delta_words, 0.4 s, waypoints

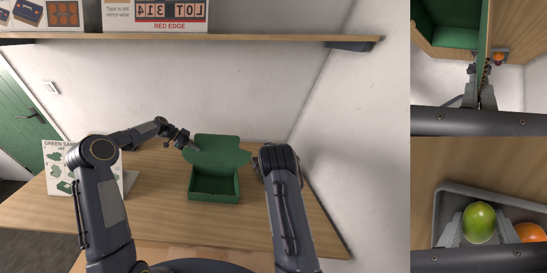R 371 686 521, 18 98 9, -44 0 90, 45. L -36 486 534, 81 57 -8, 10 0 100, 3. Base. Camera 1557, 0 61 79, 100 0 0

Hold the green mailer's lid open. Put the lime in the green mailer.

R left 13 up 97 near 19 ccw 2 close 3 L right 0 tipaway 0 open 2 B500500500
